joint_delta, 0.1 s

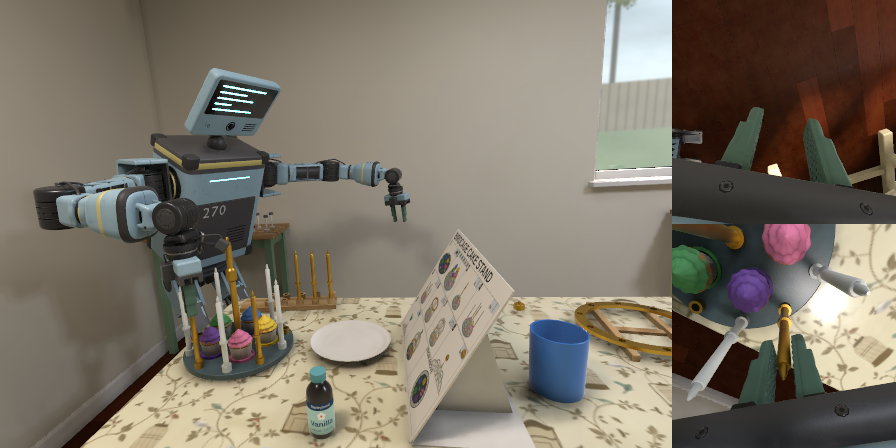R joints 109 60 -91 89 -92 85 -44, 527 -408 159, -1 1 -100, 95 -30 -1, 16. L joints 105 79 -89 62 88 -77 -107, 448 708 152, 8 9 -99, 100 -1 8, 40. Torso joints 434. Base. Camera 1247 -778 470, -61 77 -19, 79 61 -6

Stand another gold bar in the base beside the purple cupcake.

R499499500498502501498510 B500500500
